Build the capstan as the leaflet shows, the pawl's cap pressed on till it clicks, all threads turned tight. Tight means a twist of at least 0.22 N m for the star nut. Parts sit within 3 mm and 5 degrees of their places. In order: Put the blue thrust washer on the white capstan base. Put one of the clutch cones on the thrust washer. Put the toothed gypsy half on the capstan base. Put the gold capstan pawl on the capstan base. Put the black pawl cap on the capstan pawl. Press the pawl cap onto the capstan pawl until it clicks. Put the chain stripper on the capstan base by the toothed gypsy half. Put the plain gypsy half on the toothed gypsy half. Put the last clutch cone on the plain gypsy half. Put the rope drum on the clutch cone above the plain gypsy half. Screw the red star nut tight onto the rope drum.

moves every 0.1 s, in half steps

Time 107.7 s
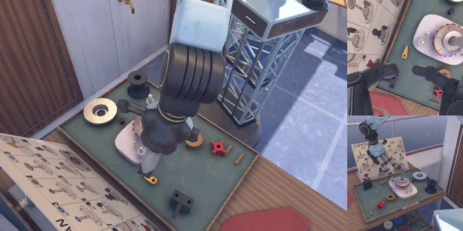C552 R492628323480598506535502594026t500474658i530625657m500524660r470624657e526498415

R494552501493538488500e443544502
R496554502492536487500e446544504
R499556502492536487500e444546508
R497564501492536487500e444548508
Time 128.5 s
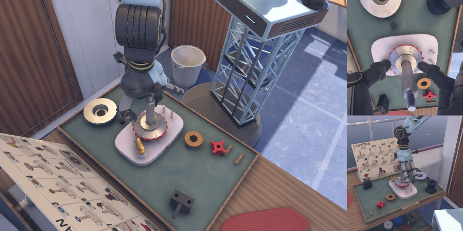C552 R483637366500600506572496569055t500460676i530621660m500538678r470622659e498494449

R467500526499494497500t500512500
R461502522t500501500m500498500
R459502518t500504499i500502498m500488498r500501499
R458504515t500502500i500504497m500498500r500503498
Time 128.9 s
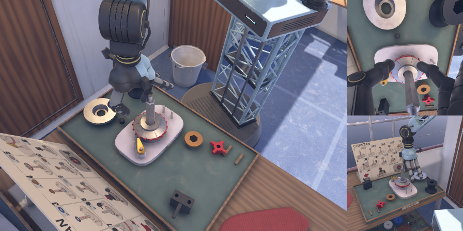C552 R475637371501600506571495570043t500466676i530620661m500533678r470622660e495496454

R458508512t500505500m500498500
R460516512t500505500m500498500
R464524510t500504500m500495500e488516497
R473530508e488518492
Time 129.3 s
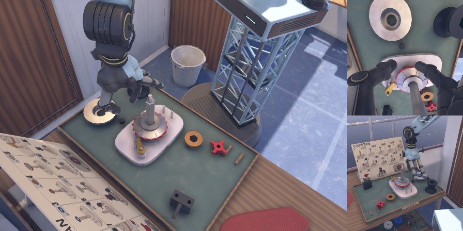C552 R467641373501600506571495570036t500471676i530624657m500530678r470624657e491499455

R479534505m500496500
R487536505t500502500
R491536503t500509497i500495504m500487496r500495504
R494532501t500501500i500500499m500499500r500501500
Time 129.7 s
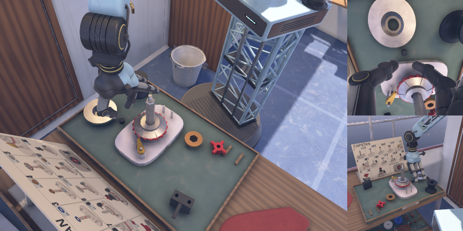C552 R465648373501600506571495570023t500476675i530622659m500522676r470622659e488503454

R497528501t500501500i500501499m500499500r500501500
R497524501t500496501m500504502
R499520502t500497501
R500512500
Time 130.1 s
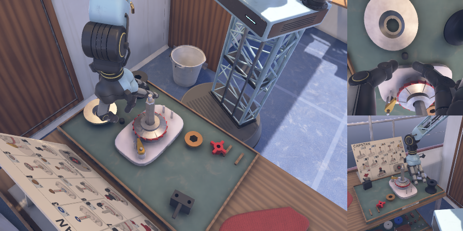C552 R464653374501600506571495570029t500473675i530625657m500525678r470623659e487506452

Rr500502498
hold
hold
R497516505
R493532510
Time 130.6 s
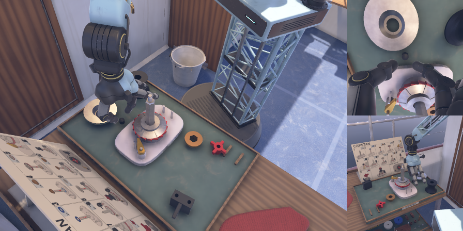C552 R464654374501600506571495570029t500473676i530625657m500525678r470623659e486507452

R493538510
R495530507
R498520503
R499514502
